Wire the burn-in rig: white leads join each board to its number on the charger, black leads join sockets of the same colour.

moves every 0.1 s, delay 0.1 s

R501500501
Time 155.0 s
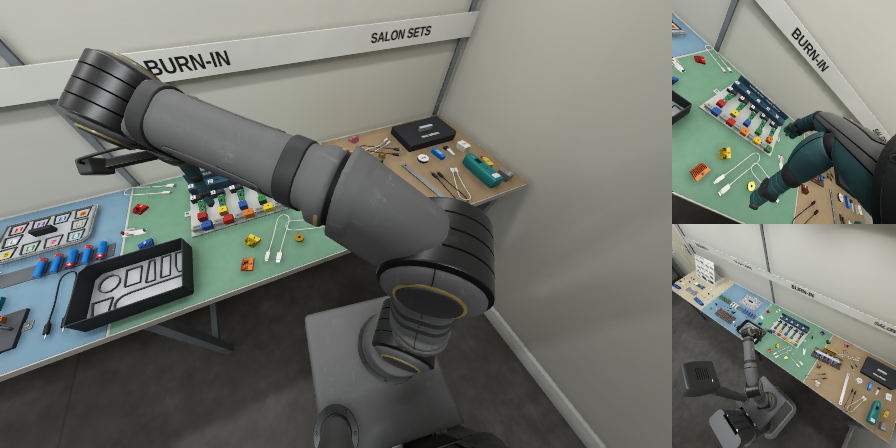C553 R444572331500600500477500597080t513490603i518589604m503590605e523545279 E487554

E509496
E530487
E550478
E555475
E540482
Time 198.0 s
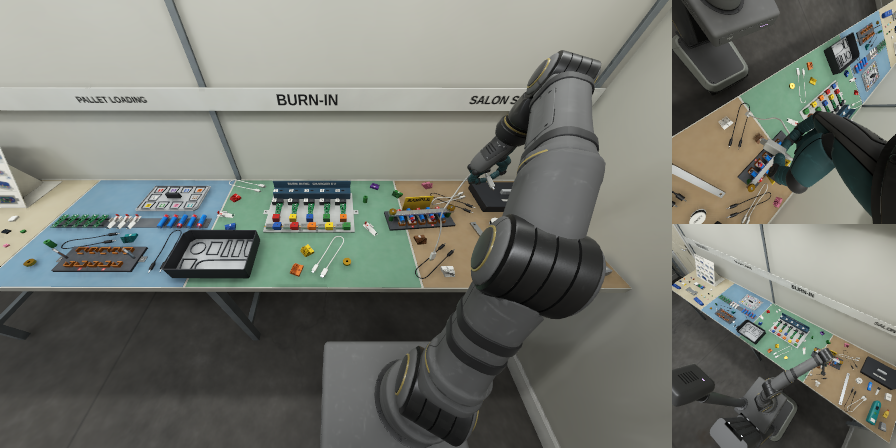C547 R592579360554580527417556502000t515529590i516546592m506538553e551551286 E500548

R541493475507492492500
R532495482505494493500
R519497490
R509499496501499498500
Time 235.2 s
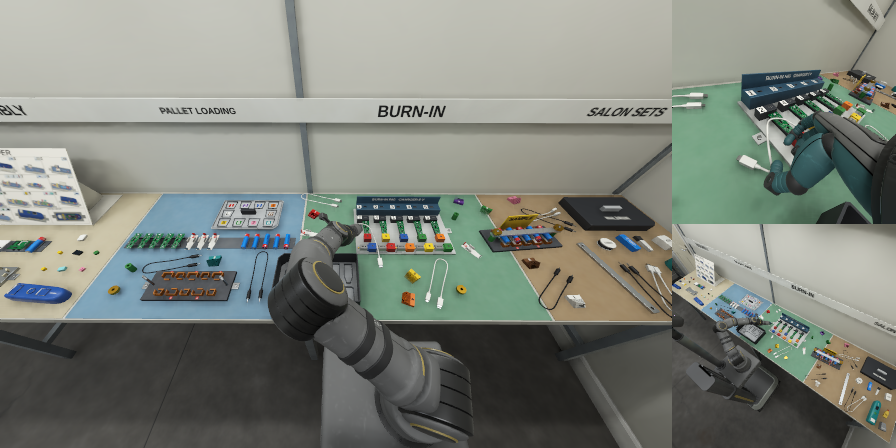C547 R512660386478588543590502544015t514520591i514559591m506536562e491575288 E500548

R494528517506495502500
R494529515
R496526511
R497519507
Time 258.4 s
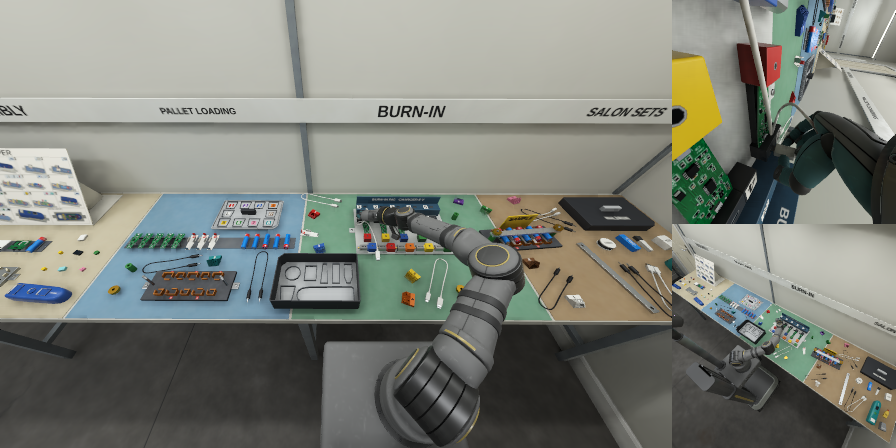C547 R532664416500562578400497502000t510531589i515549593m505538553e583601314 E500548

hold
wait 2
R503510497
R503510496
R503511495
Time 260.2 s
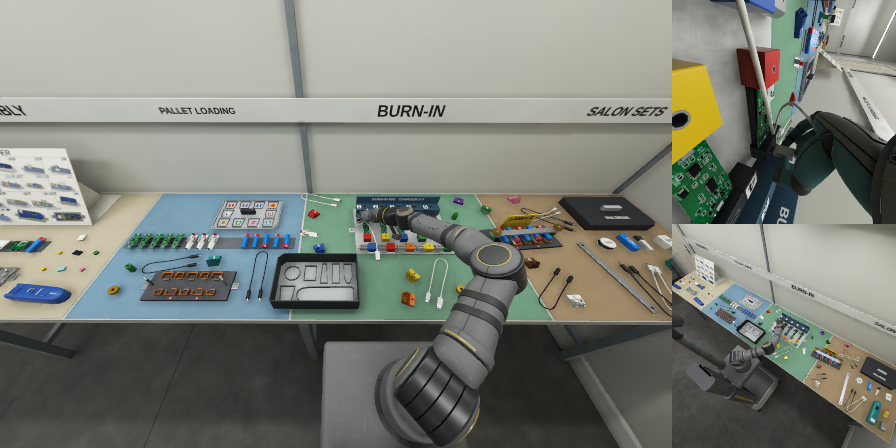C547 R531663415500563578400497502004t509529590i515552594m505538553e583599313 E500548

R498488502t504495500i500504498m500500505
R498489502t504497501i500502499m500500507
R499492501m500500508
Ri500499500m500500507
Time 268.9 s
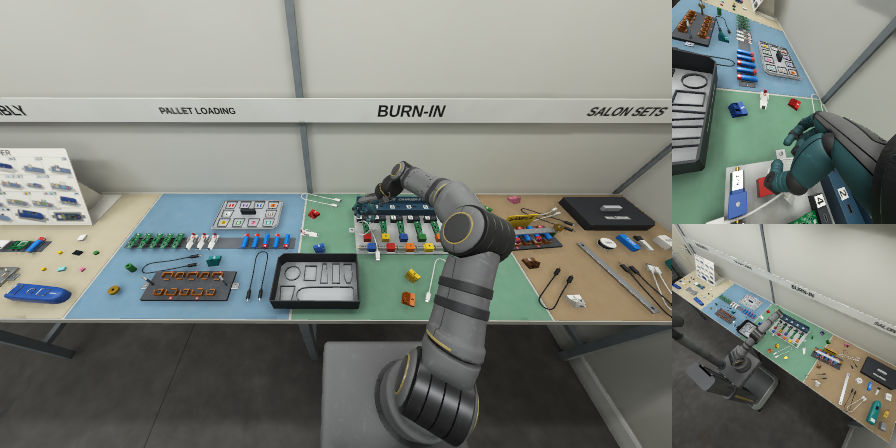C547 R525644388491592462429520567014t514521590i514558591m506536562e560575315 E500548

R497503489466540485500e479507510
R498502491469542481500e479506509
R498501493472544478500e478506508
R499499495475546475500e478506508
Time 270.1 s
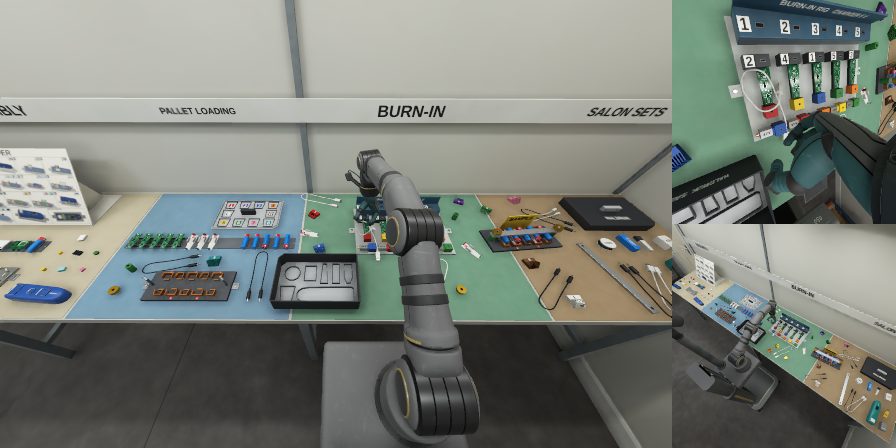C547 R523642382455574450580559514014t514521590i514558591m506536562e537581323 E500548

R504486500505534471500e482505500
R503485499507531473500e484504501
R502485499508528475500
R502485498508525477500
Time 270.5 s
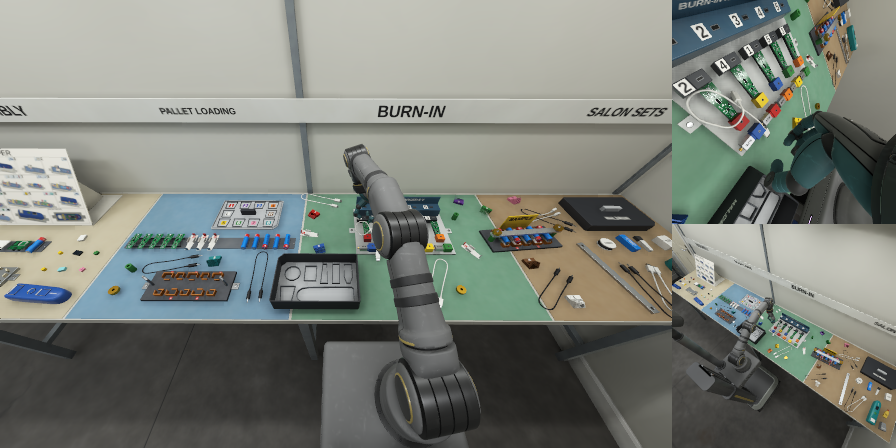C547 R525638383468590472594526477014t514521590i514558591m506536562e531583323 E500548

R502486498508522480500
R501487498507518483500
R501489498506514486500
R501492499505510490500
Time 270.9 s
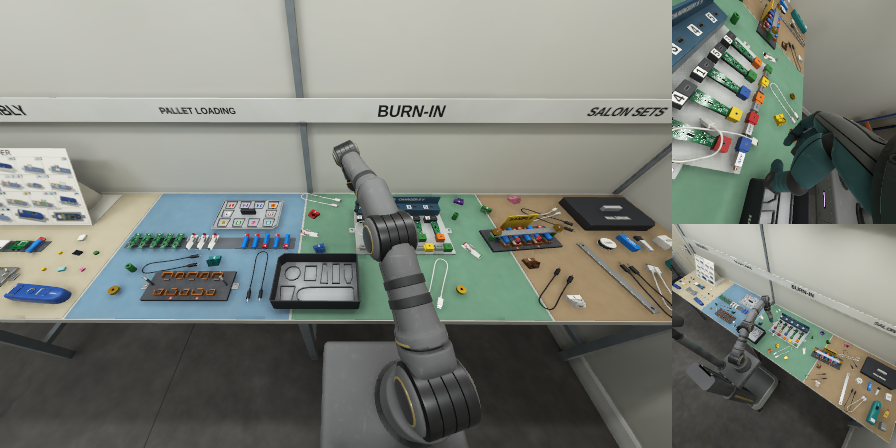C547 R526633383486598488588506452014t514521590i514558591m506536562e526583322 E500548

R501495499504507493500
hold
R500498499
hold
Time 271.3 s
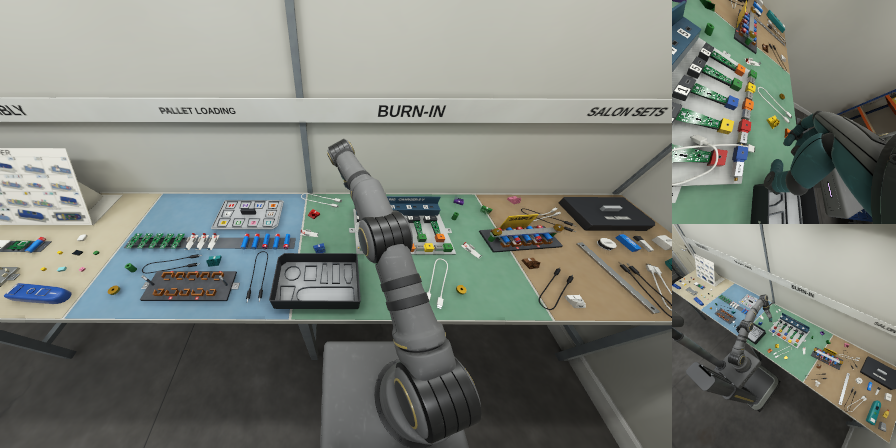C547 R526631382496600494583500444014t514521590i514558591m506536562e524584322 E500548

R501499500
hold
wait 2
B501499500
B508495500
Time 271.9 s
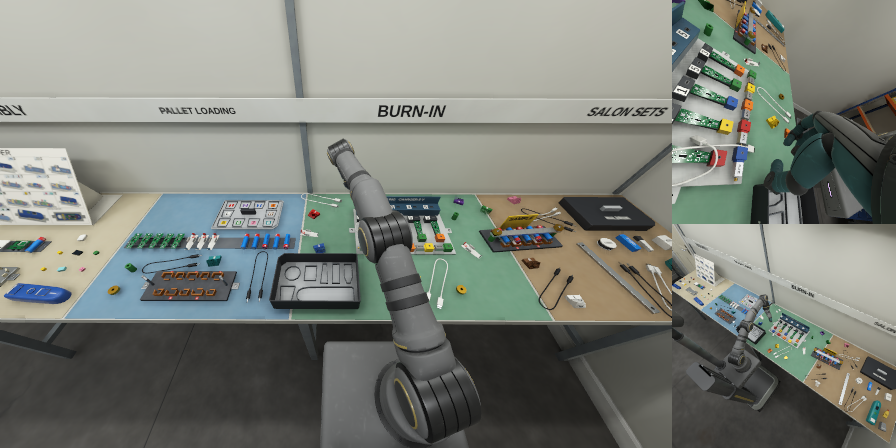C547 R526631382496600494583500444014t514521590i514558591m506536562e524584322 E500548

B520486499
B531478498
B535475497
B531478498
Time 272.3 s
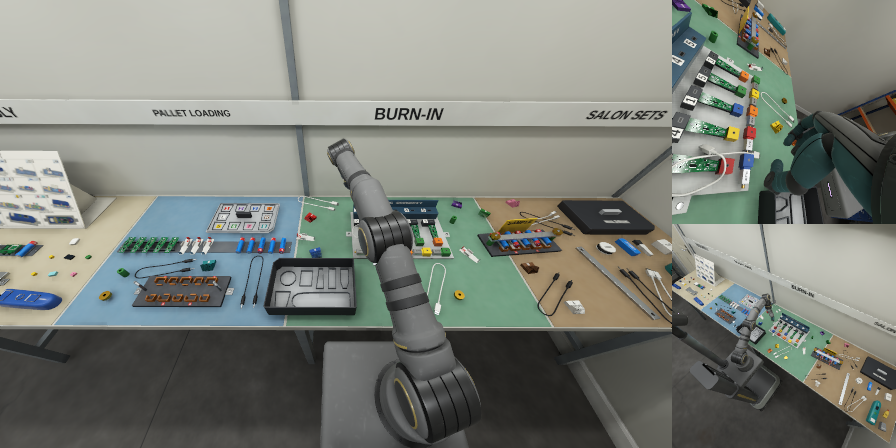C547 R526631383496600494583500444014t514521590i514558591m506536562e525584323 E500548

B519486499
hold
hold
hold
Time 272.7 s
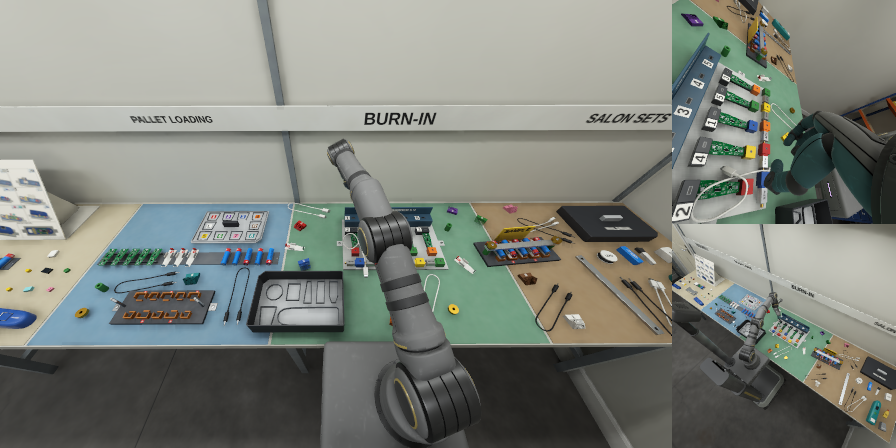C548 R526631382496600494583500444014t514521590i514558591m506536562e524584321 E500548

hold
hold
hold
hold
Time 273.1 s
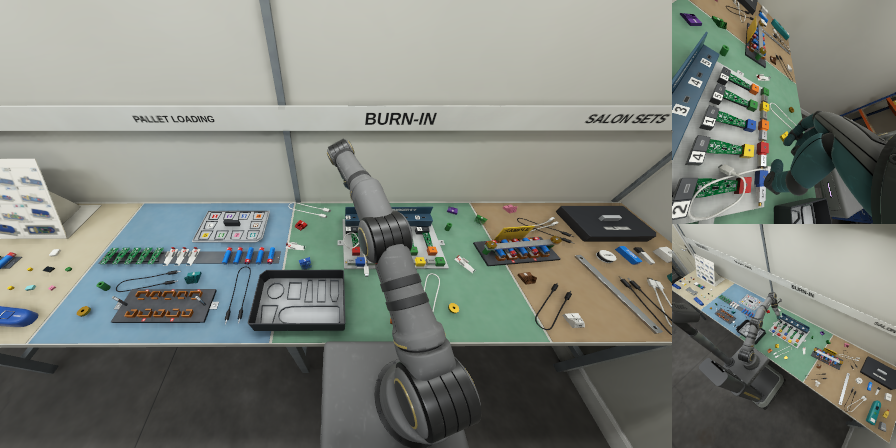C547 R526631382496600494583500444014t514521590i514558591m506536562e524584322 E500548

R501508500
R501518500
R501530500
R500536500
R500538500
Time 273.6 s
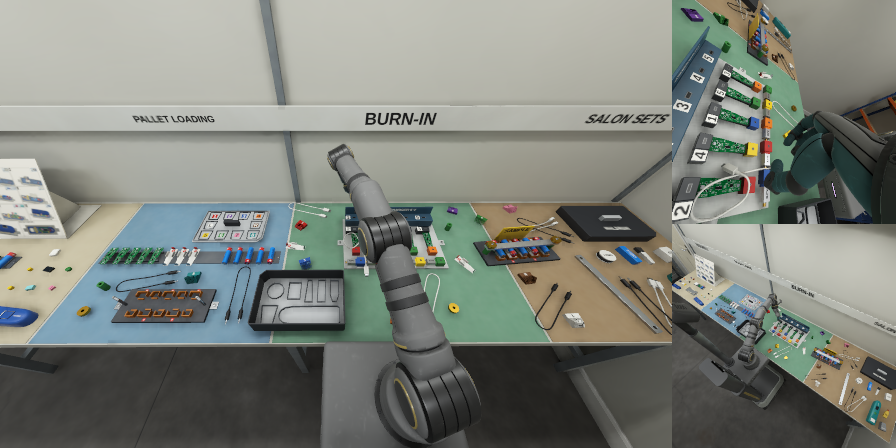C547 R526636382496600494583500444014t514521590i514558591m506536562e524584322 E500548

R501535500
R501527500
R501518500
R501510500
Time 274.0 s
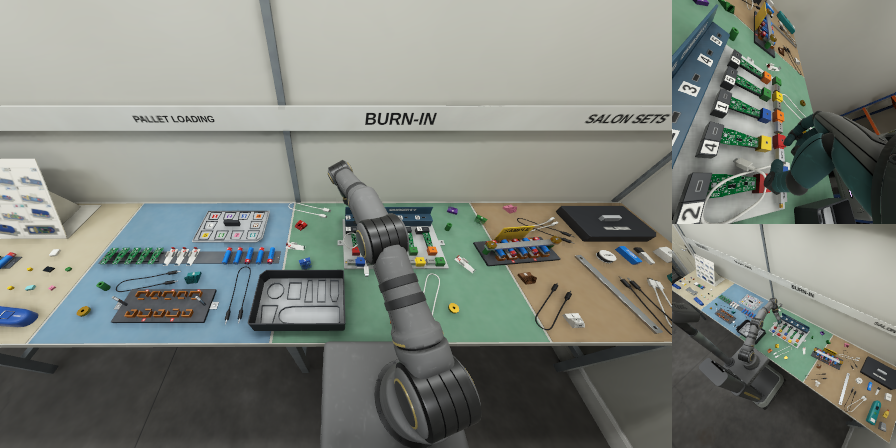C547 R526649382496600494583500444014t514521590i514558591m506536562e524587323 E500548

hold
R501501500
hold
hold
R501509499500502500500
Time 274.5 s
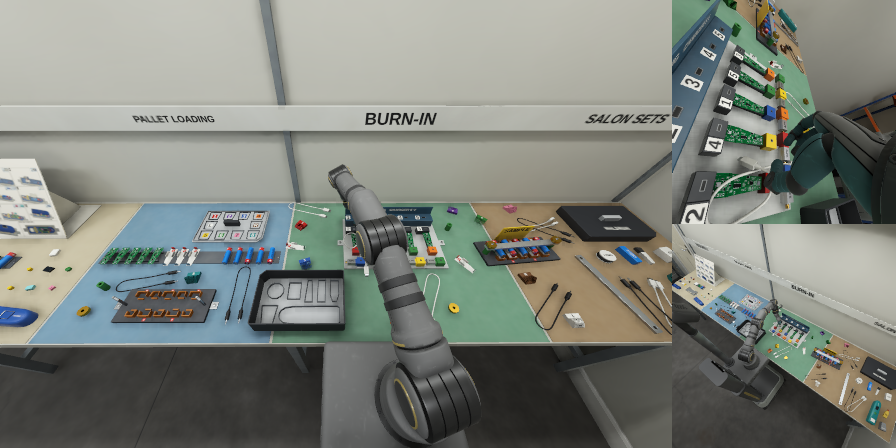C547 R526652383496600494583500444014t514521590i514558591m506536562e523588324 E500548

R501519498501503501500t500503499i500497499m500500499
R502530497501503501500t500502500i500498500m500500501
R502533497501503501500t500501500i500499500m499500500
R501529498t500503500i500497500m500500499
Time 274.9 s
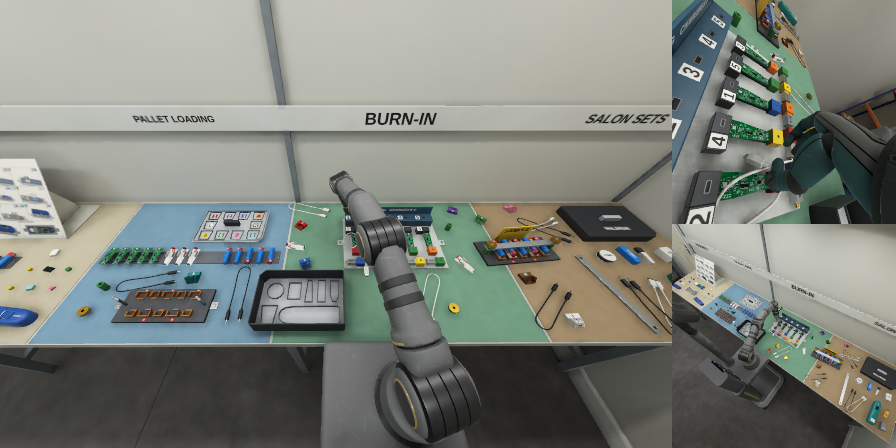C547 R526659382495600495581501441011t514522590i514556591m506536562e524590324 E500548

R500523499t500499500i500500501m500501500
R499516499t500502500i500498500
R499512500t500500501i500500501m500500501
R499509500t500501500i500498499
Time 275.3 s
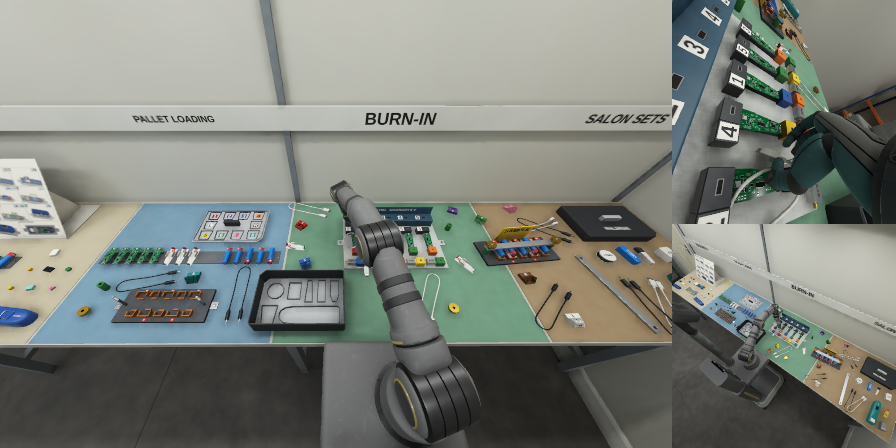C547 R526667381495600495580501440010t514523590i514555591m505537562e523594325 E500548

R499507501i500501500
R499505500
Rt500499500i500501500
Rt500499501
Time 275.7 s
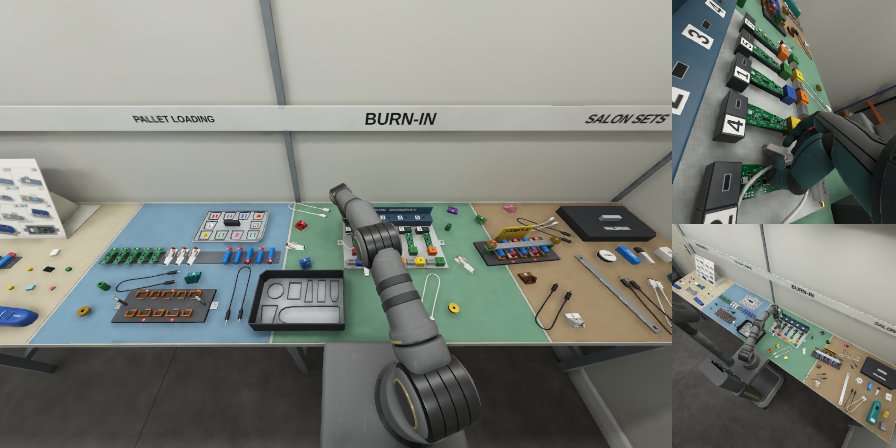C547 R525670382495600495580501440009t514525589i515556591m505536562e523596326 E500548

R501501500
Rt500498502
R501501500500501500500t500499501
R500501500501506503500t500501500i500498499m500500499
R500501500502512506500t500504499i500496498m500500497
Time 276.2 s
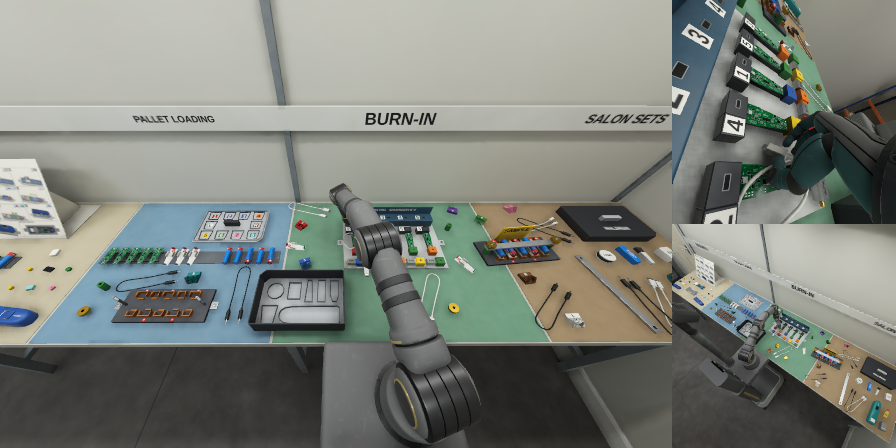C547 R525670382495600496580502440009t515525590i515555591m505536562e523596326 E500548

R500501501503517508500t501505499i501494498
R499501501503517507500t501505499m500500497
R500500501502512505500t500497501i500502502m500500502
Rt500496502i499504503m500500502
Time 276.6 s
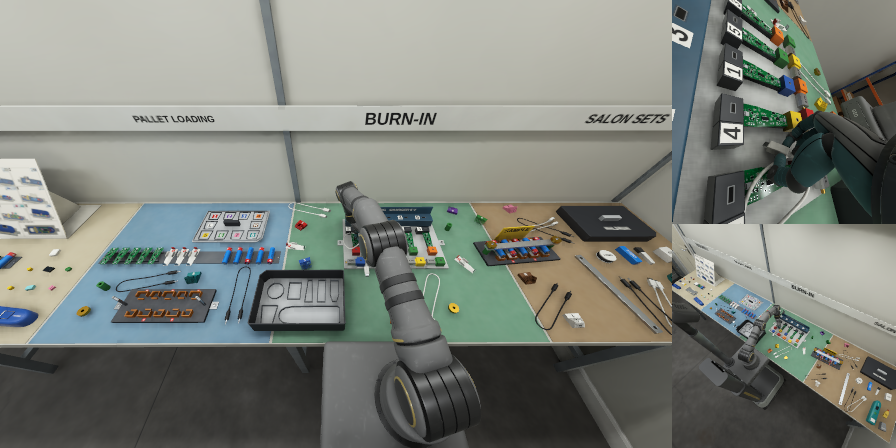C547 R525670382487599500568509427003t515528589i515551590m505536559e526595327 E500548

Rt500495502m500500503
hold
Ri500500499
Rt499497501i500499499
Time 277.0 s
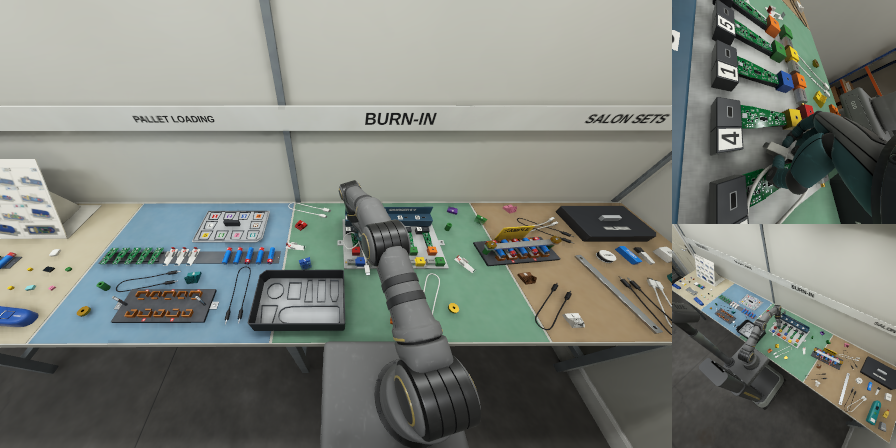C547 R525670382484599502564511424007t515525590i514555592m505536562e527595327 E500548

hold
Rt499497502
hold
Rt500500501i501497500
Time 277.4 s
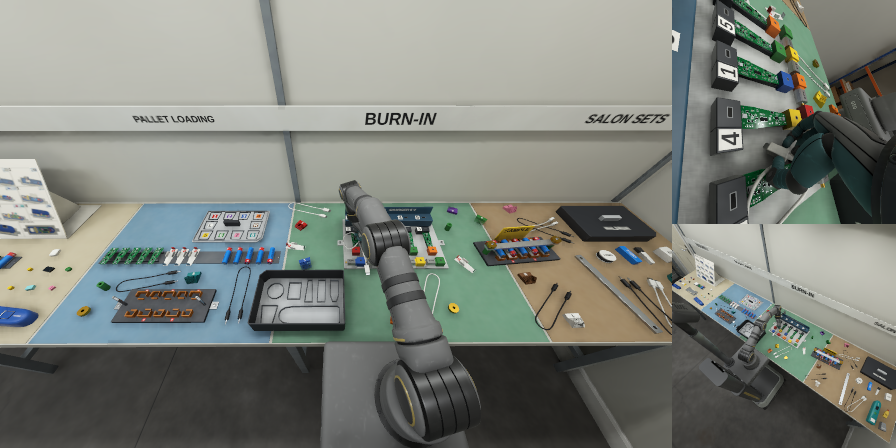C547 R525670382484599502564511424008t515525590i515554592m505536562e527595327 E500548

Rt500503500i501495500
Rt500504500
Ri500495500
Rt500501499i500497499
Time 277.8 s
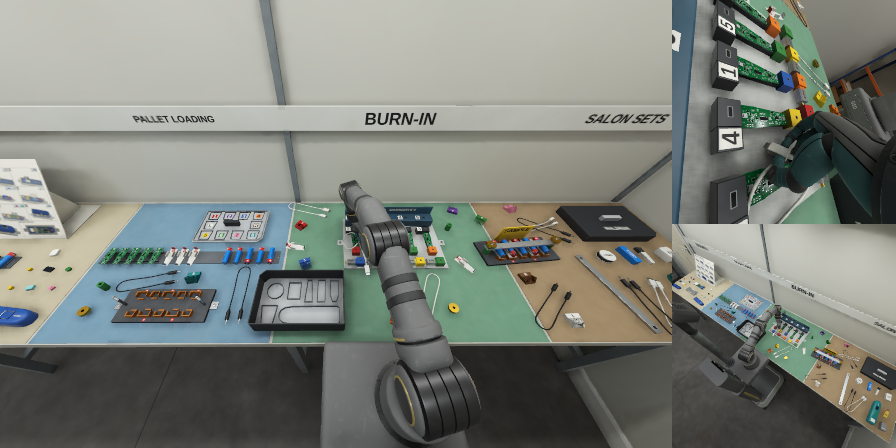C547 R525670382484599502564512424004t515527590i515551592m505536562e527595327 E500548

Rt500507496i501491495m500500498
Rt501513493i503486492m500500497
Rt501514492i503485491
Rm500500497
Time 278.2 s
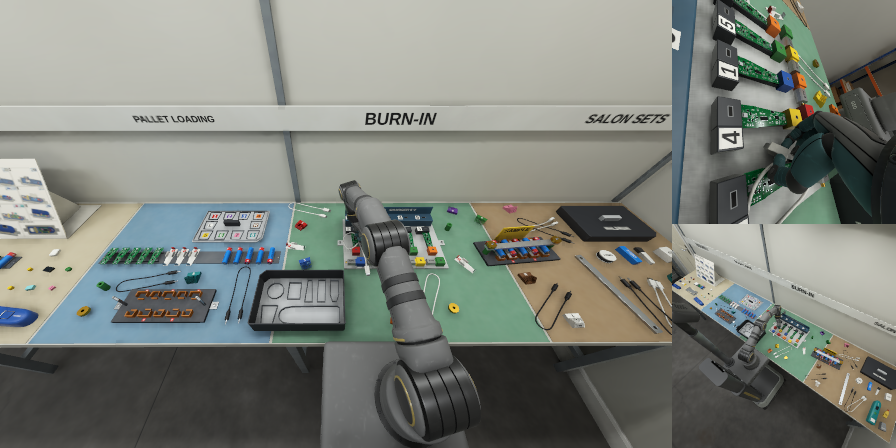C547 R525670382484599502564511424002t515528590i515549592m505536560e527595327 E500548

Rt501515492
Rt502515492i503485490m500500497
hold
hold
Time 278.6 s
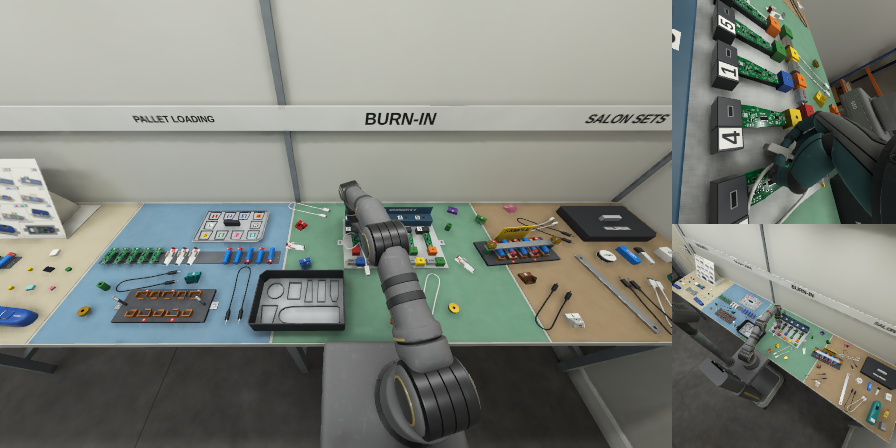C547 R525670382484599502564511424002t515528590i516549592m506536557e527595327 E500548

Rm500500498
hold
hold
R500498500m500501498
R500491500499498502500
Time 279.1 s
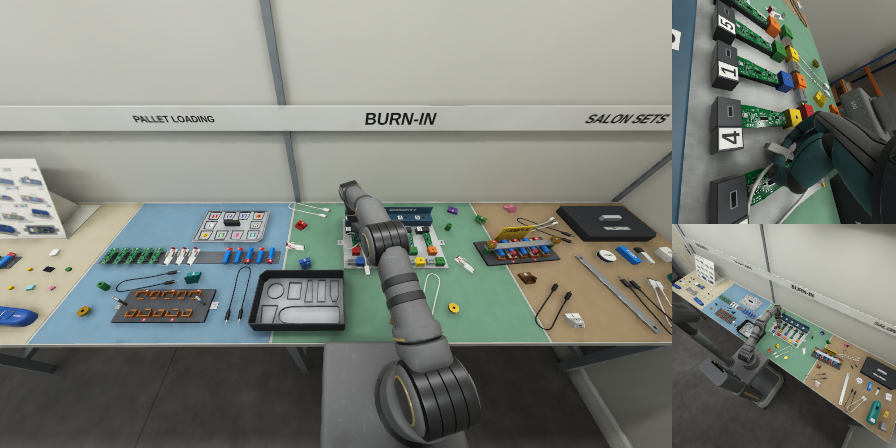C547 R525670382484599502564511424002t515528590i515549592m506536555e527595327 E500548

R501485500499496504500
R502484500498491507500
R502488500497487511500
R502491501496483513500
